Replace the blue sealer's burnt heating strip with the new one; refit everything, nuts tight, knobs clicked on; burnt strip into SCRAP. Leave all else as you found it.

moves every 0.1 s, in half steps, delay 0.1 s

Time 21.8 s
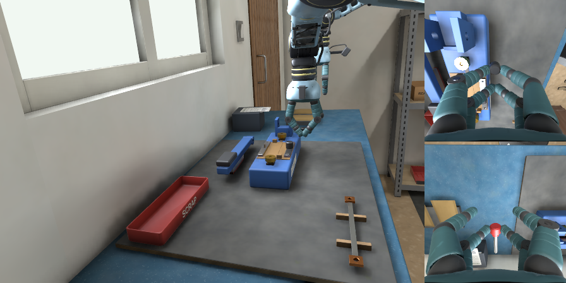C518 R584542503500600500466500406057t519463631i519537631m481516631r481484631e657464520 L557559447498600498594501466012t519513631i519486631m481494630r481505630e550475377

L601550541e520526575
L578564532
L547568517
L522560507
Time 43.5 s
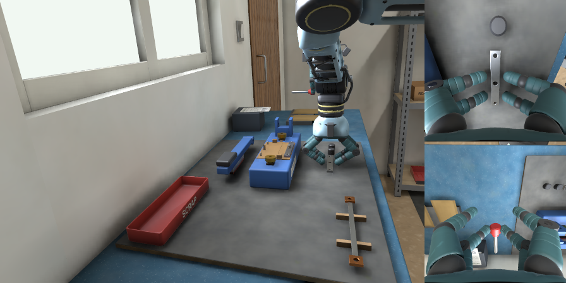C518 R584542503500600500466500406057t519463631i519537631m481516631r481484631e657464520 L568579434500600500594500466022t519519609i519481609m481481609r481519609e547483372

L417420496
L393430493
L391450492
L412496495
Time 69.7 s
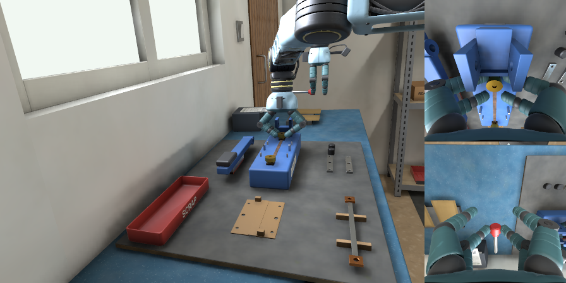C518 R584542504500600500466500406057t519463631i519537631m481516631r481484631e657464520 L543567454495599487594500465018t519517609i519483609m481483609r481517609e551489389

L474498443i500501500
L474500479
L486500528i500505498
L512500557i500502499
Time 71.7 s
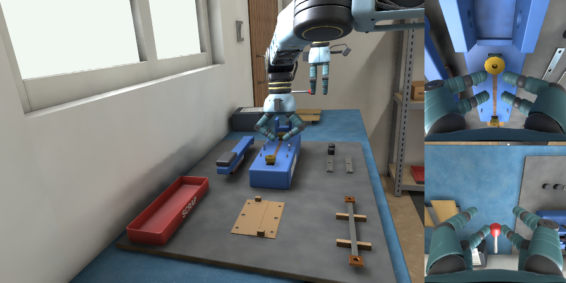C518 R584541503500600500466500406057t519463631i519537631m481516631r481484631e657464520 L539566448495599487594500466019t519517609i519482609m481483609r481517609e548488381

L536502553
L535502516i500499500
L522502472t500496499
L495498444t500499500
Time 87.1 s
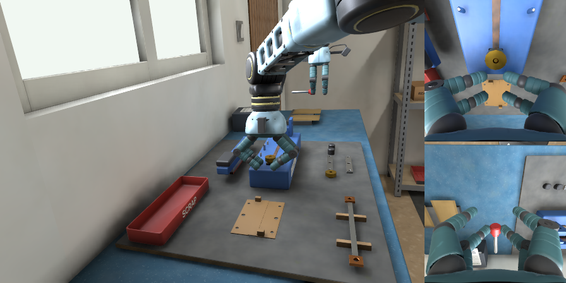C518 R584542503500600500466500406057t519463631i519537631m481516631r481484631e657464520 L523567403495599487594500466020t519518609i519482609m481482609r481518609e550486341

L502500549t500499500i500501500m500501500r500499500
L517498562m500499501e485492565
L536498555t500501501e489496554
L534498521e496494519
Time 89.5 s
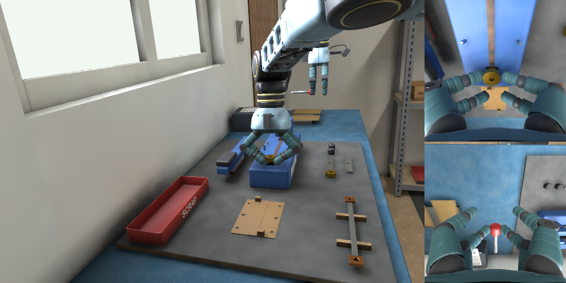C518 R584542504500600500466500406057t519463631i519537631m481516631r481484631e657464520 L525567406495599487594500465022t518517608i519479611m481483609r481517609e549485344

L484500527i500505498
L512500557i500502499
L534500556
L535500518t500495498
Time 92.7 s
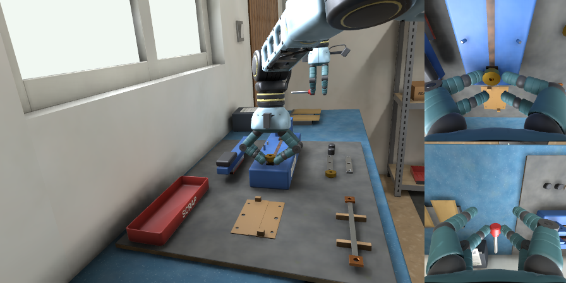C518 R584542504500600500466500406057t519463631i519537631m481516631r481484631e657464520 L526567407495599487594500465023t518517609i519478612m481483609r481517609e549484346

Li500505497
Li500501499
hold
hold
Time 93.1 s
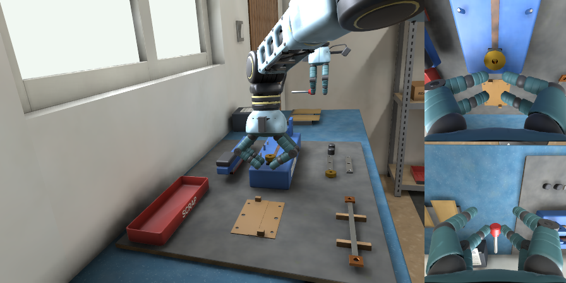C518 R584542504500600500466500406057t519463631i519537631m481516631r481484631e657464520 L523567403495599487594500466017t518517609i519483609m481483609r481517609e550485341

L500500525
L500498551
L516498564
L536498555
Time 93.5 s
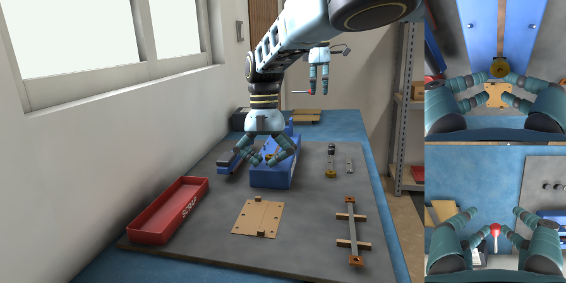C518 R584542503500600500466500406057t519463631i519537631m481516631r481484631e657464520 L523567407495599486594500465021t518520610i519483609m481483609r481517609e549485345

L535500518e496498517
L522502474t500496498e505496478
L495500444
L474500443t501500500
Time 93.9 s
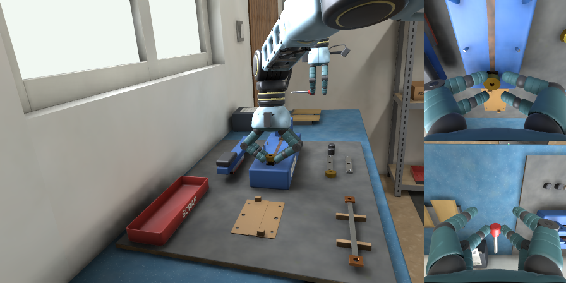C518 R584542504500600500466500406057t519463631i519537631m481516631r481484631e657464520 L527566410494599487594501465021t518517609i519480610m481483609r481517609e548484348

L472500480t500501500i500506498
L484498527i500505498
L512500557i500502499
L534500556
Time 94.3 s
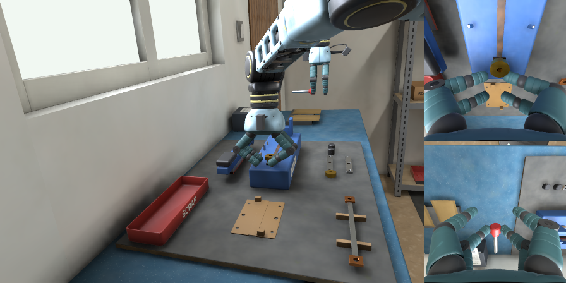C518 R584542503500600500466500406057t519463631i519537631m481516631r481484631e657464520 L523566407495599486594500465021t519520610i519483609m481483609r481517609e549484345

L536500520t500495498
L522500472t500495498
L495500444t500499500
L474500443
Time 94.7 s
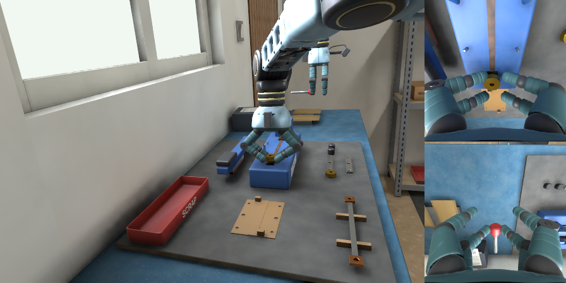C518 R584542504500600500466500406057t519463631i519537631m481516631r481484631e657464520 L527566410494599487594501465021t518517609i519480610m481483609r481517609e548484348

L474502479
L484498529i500505498
L512498559i500501499e486494561
L534500556
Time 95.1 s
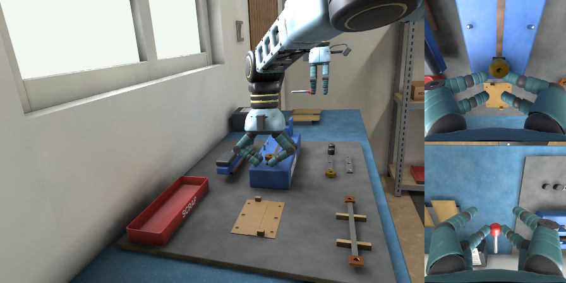C518 R584542503500600500466500406057t519463631i519537631m481516631r481484631e657464520 L523567407495599486594500465021t518520610i519483609m481483609r481517609e549485345

L533500519t500495498i500499500
L522500472t500496498
L494498442
L474498443t501500500i500501500
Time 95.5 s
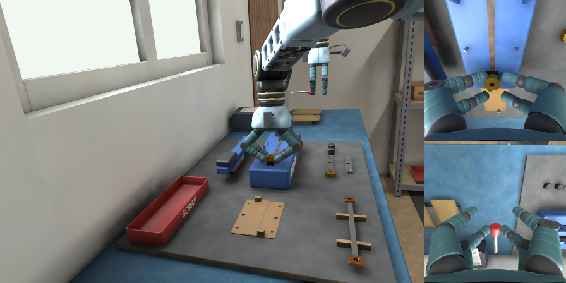C518 R584542504500600500466500406057t519463631i519537631m481516631r481484631e657464520 L527566410494599487594501465021t518517609i519479610m481483609r481517609e548484348

L473502482t500501500
L484500529i500505498
L512500557i500502499
L534500556
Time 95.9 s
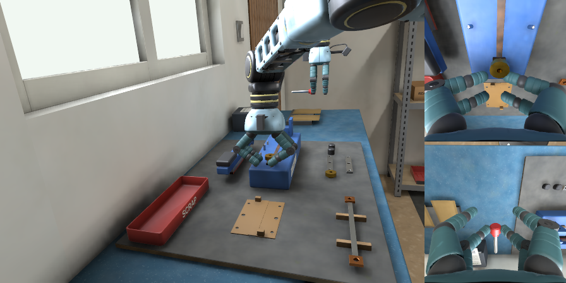C518 R584542503500600500466500406057t519463631i519537631m481516631r481484631e657464520 L523566407495599486594500465021t519520610i519483609m481483609r481517609e549485345

L533500519t500495498
L522500472t500495498
L495498444t500498500e510502456
L474498445t500500501i500501500e507500471
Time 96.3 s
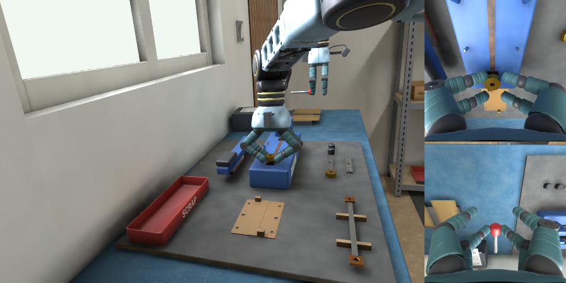C518 R584542504500600500466500406057t519463631i519537631m481516631r481484631e657464520 L527566410494599487594501465021t518517608i519480610m481483609r481517609e548484348

L475502481
L484500529t500501500i500505498
L512500557i500501500
L534498554
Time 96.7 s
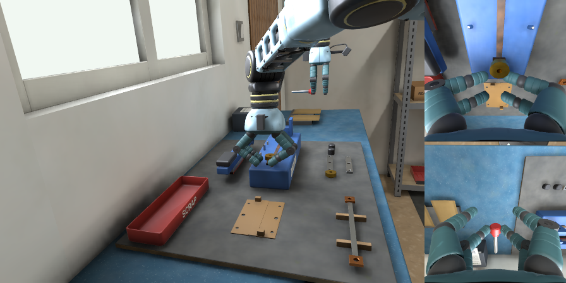C518 R584542503500600500466500406057t519463631i519537631m481516631r481484631e657464520 L523566407495599487594500465021t518520610i519483609m481483609r481517609e549484345

L533500519t500495498
L522500472t500495498
L495500444t500499500
L474498445
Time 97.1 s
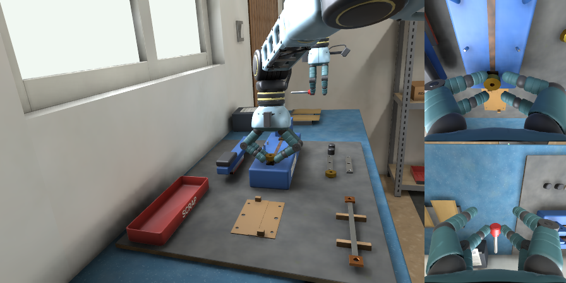C518 R584542504500600500466500406057t519463631i519537631m481516631r481484631e657464520 L527566410494599487594501465021t518517609i519479611m481483609r481517609e548484348

L473500482i500506497
L484500529
L512500557i500502499
L534500556
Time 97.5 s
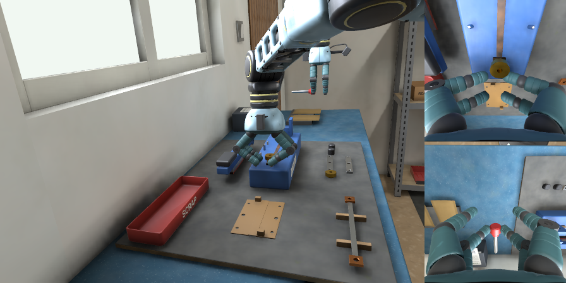C518 R584542503500600500466500406057t519463631i519537631m481516631r481484631e657464520 L523566407495599487594500465021t518520610i519483609m481483609r481517609e549485345

L533500519e497494515
L522502470t500496498
L496498441t500499499
L475498440
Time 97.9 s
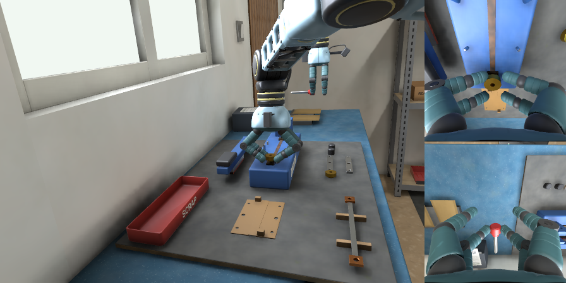C518 R584542504500600500466500406057t519463631i519537631m481516631r481484631e657464520 L527566410494599487594501465021t518517609i519480610m481483609r481517609e548484348

L477500456
hold
hold
hold
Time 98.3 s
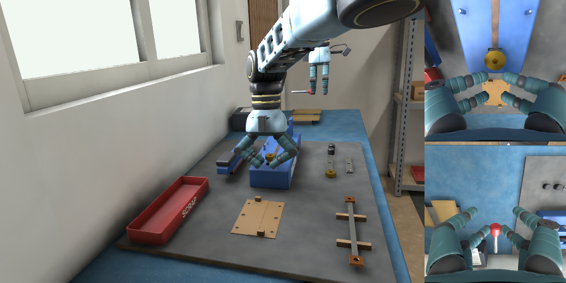C518 R584542503500600500466500406057t519463631i519537631m481516631r481484631e657464520 L523566403495599487594500466018t518517609i519483609m481483609r481517609e550484342

hold
L504500499t500506500i500494500m500494500r500506500
hold
hold
hold
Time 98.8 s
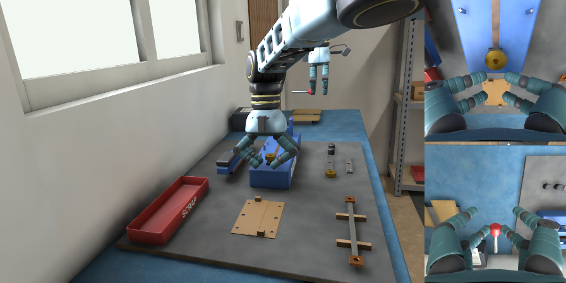C518 R584542503500600500466500406057t519463631i519537631m481516631r481484631e657464520 L523566403495599487594500466026t518521609i519480609m481479609r481520609e550484342

L504500501
L509500510
L513498521
L516498531
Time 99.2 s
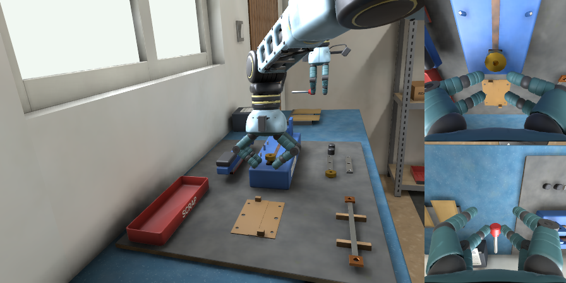C518 R584542503500600500466500406057t519463631i519537631m481516631r481484631e657464520 L524566404495599487594500466030t518523609i519477609m481477609r481523609e550484342

L516498531
L512500522
hold
hold
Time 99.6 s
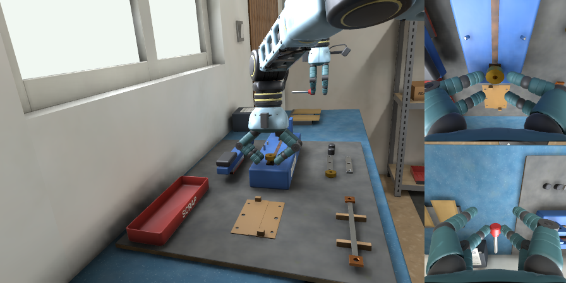C518 R584542503500600500466500406057t519463631i519537631m481516631r481484631e657464520 L525566409495599487594500465030t518523609i519477609m481477609r481523609e549484346

hold
L504498501
L504496501
hold
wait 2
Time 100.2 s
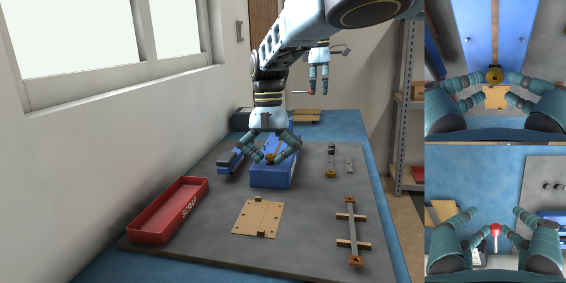C518 R584542503500600500466500406057t519463631i519537631m481516631r481484631e657464520 L526566409495599487594500465030t518523609i519477609m481477609r481523609e549484346

Lt500495500i500505500m500505500r500495500
hold
Lt500495500i500505500m500505500
Li500501500
Lt500499499i500503498m500502499r500499499
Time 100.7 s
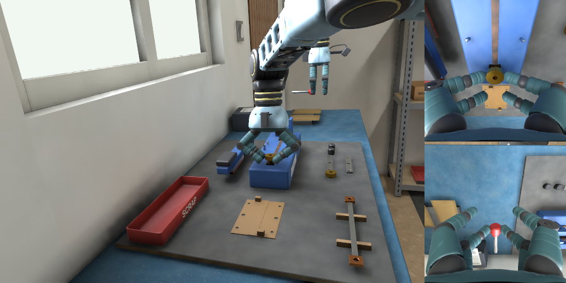C518 R584542503500600500466500406057t519463631i519537631m481516631r481484631e657464520 L525566409495599487594500466022t518519609i519481609m481481609r481518609e549484346

Lt500498498i500505497m500503498r500497498
L502498500t500497497i500507495m500505496r500495496
L502494500m500504497r500496498
L504486499t500496498i500507496m500504498r500496498
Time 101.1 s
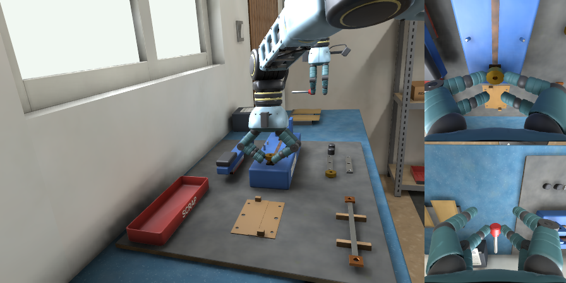C518 R584542503500600500466500406057t519463631i519537631m481516631r481484631e657464520 L525566409495599487594500466020t518518608i519482608m481485606r481515606e549484346

L504478501i500506498r500498500
L508472500m500501500
L532478494
L558490486
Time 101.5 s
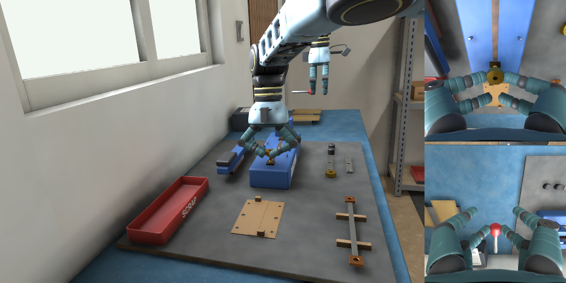C518 R584542503500600500466500406057t519463631i519537631m481516631r481484631e657464520 L526563409495599487594500465020t518518608i519482609m481488605r481512606e549483346

L586512481e505498480
L603530477
L612542477i500507496
L612548477
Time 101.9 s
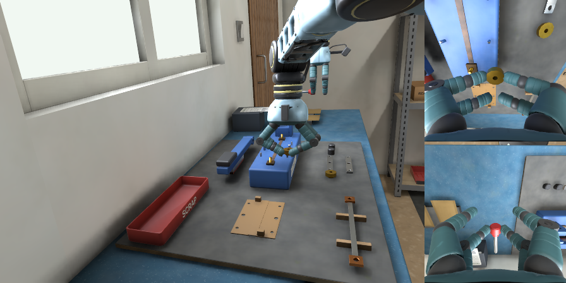C518 R584542503500600500466500406057t519463631i519537631m481516631r481484631e657464520 L538563406494599487594501465020t518518608i519482609m481488605r481512606e550483342

L598556478e497536497
L580562483e495544503
L551560490e493536514
L526552496
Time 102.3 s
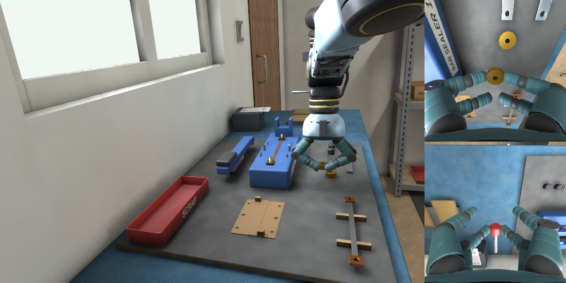C518 R584542503500600500466500406057t519463631i519537631m481516631r481484631e657464520 L555573403494599487594501465020t518518608i519482609m481488605r481512606e550488340

L508538500
L504524501
hold
L504504499
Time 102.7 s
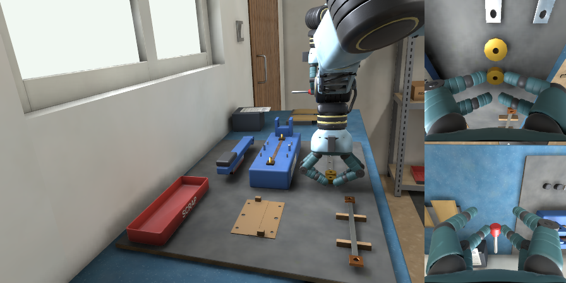C518 R584542503500600500466500406057t519463631i519537631m481516631r481484631e657464520 L558580402495599487594500466020t518518608i519482609m481488605r481512606e549491343

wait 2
L502500500
Lt500497499i500505497
Lt500499500i500502499
Lt500501500i500499500m500499500r500501500
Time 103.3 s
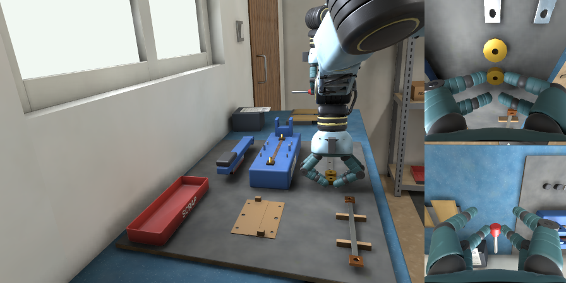C518 R584542503500600500466500406057t519463631i519537631m481516631r481484631e657464520 L558581402495599487594500466020t518518608i519482609m481488605r481512606e549491342

Lt500503500i500497500m500497500r500503500
Lt500504500i500495500m500495500r500505500
Li500496500
Li500498500m500494501r500506501
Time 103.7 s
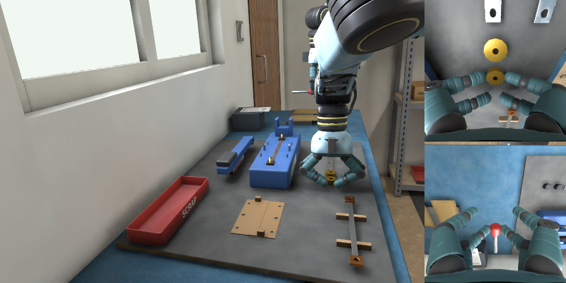C518 R584542503500600500466500406057t519463631i519537631m481516631r481484631e657464520 L558581402495599487594500466025t518521608i519479609m481486606r481515606e549491342

hold
Lm500497501
L504490499
L501478504
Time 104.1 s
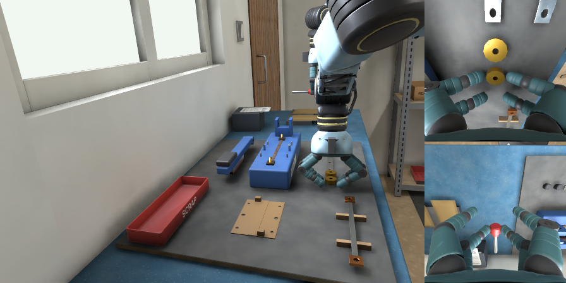C518 R584542503500600500466500406057t519463631i519537631m481516631r481484631e657464520 L558581402495599487594500466029t518523609i519477609m481480606r481520607e549491342

L489458521502500500500m500499501r500501501
L472444544506500499500m500498502r500502502
L455440569507500496500
L445442586509500496500m500498501
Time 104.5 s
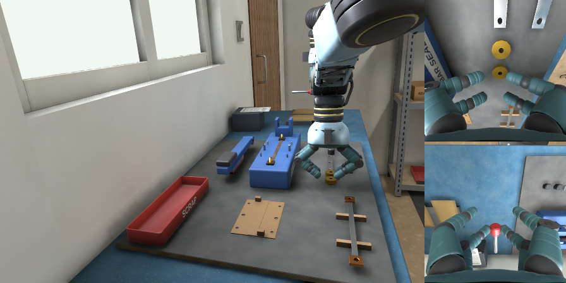C518 R584542503500600500466500406057t519463631i519537631m481516631r481484631e657464520 L555575405495599488594500466029t518523609i519477609m481479607r481521607e549489342

L440446593511500495500m500498501r500501501
L439448595512500497500
L439454595512500497500
L440466593512500497500e493494572
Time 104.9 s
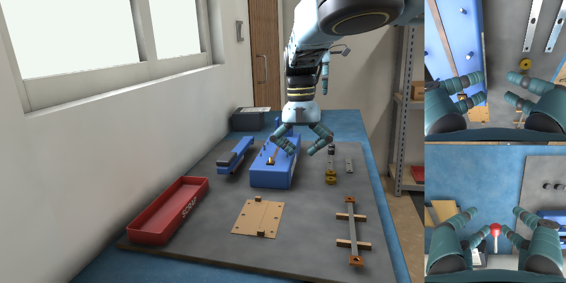C518 R584542503500600500466500406057t519463631i519537631m481516631r481484631e657464520 L545565421498600494594499466029t518523609i519477609m481477609r481522609e547486351

L453506571510500498500
L470546546
L487558522504500501500
L498544507
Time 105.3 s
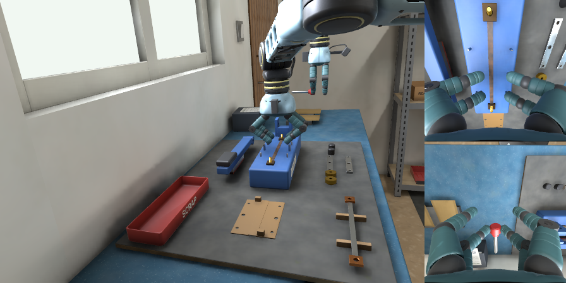C518 R584542504500600500466500406057t519463631i519537631m481516631r481484631e657464520 L536564434501600499594499466029t518523609i519477609m481477609r481522609e546486362

L502522501
hold
hold
Li500499501r500501501
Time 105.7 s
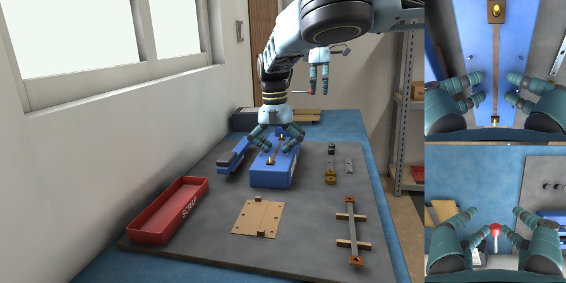C518 R584542503500600500466500406057t519463631i519537631m481516631r481484631e657464520 L535569435500600500594500466029t518522609i519478609m481477609r481522609e546489363

Lt500501501
Lt500496501i500504501m500504501r500496501
hold
Lt500495500i500505500m500505500r500495500
L503506497t500495500i500505500m500505500r500495500
Lt500495500i500505500m500505500r500495500
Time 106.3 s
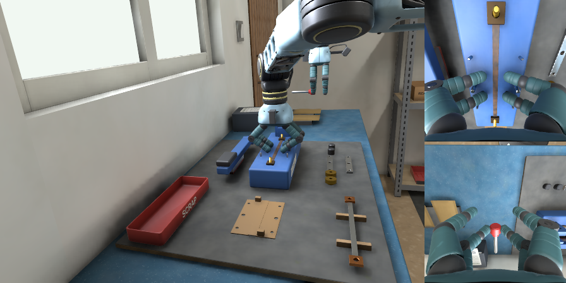C518 R584542503500600500466500406057t519463631i519537631m481516631r481484631e657464520 L535569435500600500594500466021t518518609i519481609m481481609r481519609e546489363

Lt500495500i500505500m500505500r500495500
Lt500496501i500504501m500504501r500496501
Lt500496501i500504501m500504501r500496501
Lt500496501i500504501m500504501r500496501
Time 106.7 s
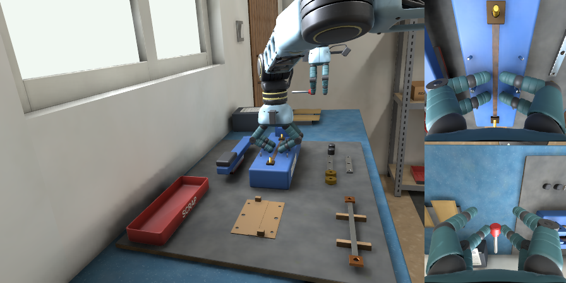C518 R584542503500600500466500406057t519463631i519537631m481516631r481484631e657464520 L535569435500600500594500466009t518512608i519487608m481487608r481513608e546489363

Lt500495500i500505500m500505500r500495500
Lt500495500i500505500m500505500r500495500
Lt500496500i500505500m500505500r500495500
Lt500500501i500500501m500502500r500498500
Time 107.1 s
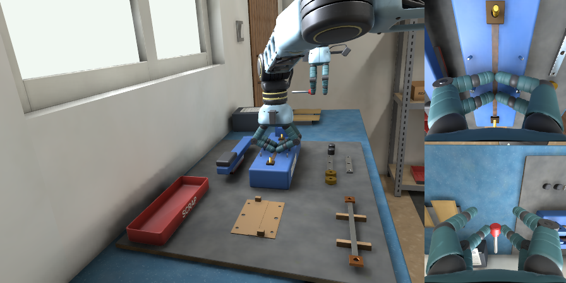C518 R584542503500600500466500406057t519463631i519537631m481516631r481484631e657464520 L535569435500600500594500466000t518507609i519492609m481492608r481508608e546489363

Lt500499499i500502498m500502498r500499498
Lt500497497i500505496m500504496r500496496
Li500505496m500505496
hold
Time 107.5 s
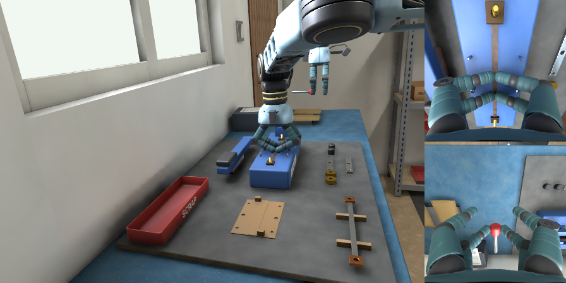C518 R584542503500600500466500406057t519463631i519537631m481516631r481484631e657464520 L535569435500600500594500466000t518507609i519492609m481492609r481507609e546489363

L503498497
L503490497
L504480499
L504472499
L504468499
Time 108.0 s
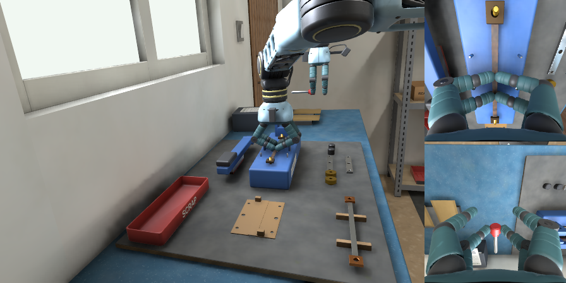C518 R584542503500600500466500406057t519463631i519537631m481516631r481484631e657464520 L535567435500600500594500466000t518507609i519492609m481492609r481507609e546488362

L499468496
L473474482501500504500
L443484462501500506500
L418494444502500510500
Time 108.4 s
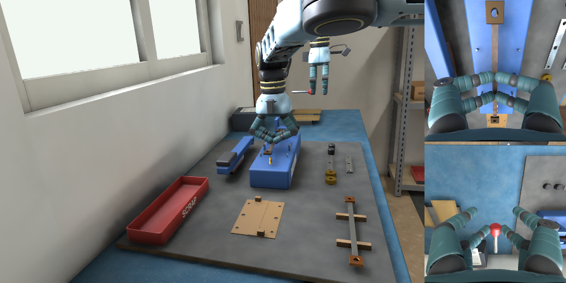C518 R584542504500600500466500406057t519463631i519537631m481516631r481484631e657464520 L532562433499600501594501466000t518507609i519492609m481492609r481507609e546486361

L404500435502500510500
L399504432503500512500
L397504432503500512500e504508472
L399504432503500512500e505506476
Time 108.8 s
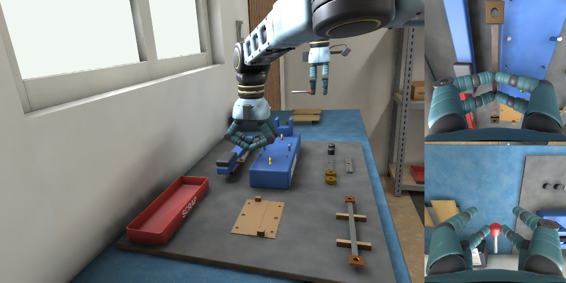C518 R584542503500600500466500406057t519463631i519537631m481516631r481484631e657464520 L515562422494600503594507466000t518507609i519492609m481492609r481507609e547487352

L399502432505500511500e502510483
L399504432505500511500e502514489
L399504430503500512500e501516496
L397504432503500514500e498518507
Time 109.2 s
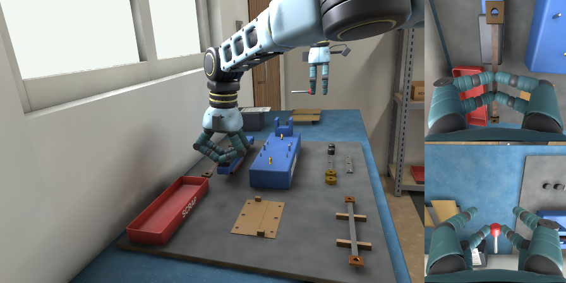C518 R584542503500600500466500406057t519463631i519537631m481516631r481484631e657464520 L497563410488599505593513466000t518507609i519492609m481492609r481507609e548488347

L397502432503500514500e496516515
L399502432503500514500e492522525
L404506435503500512500e492526535
L421520445502500510500
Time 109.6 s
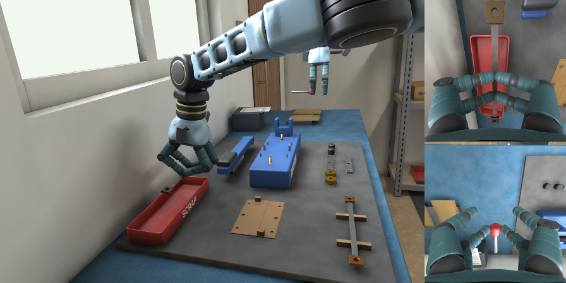C518 R584542503500600500466500406057t519463631i519537631m481516631r481484631e657464520 L478564398482598507592520466000t518507609i519492609m481492609r481507609e548490347

L445536462502500508500
L472532480
hold
L504502499
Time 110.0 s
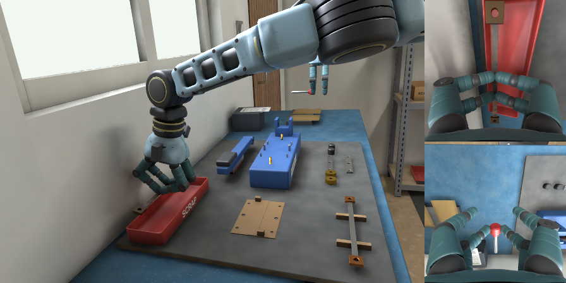C518 R584542503500600500466500406057t519463631i519537631m481516631r481484631e657464520 L468569392478597508591523466000t518507609i519492609m481492609r481507609e547495351

hold
hold
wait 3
L509498502
hold
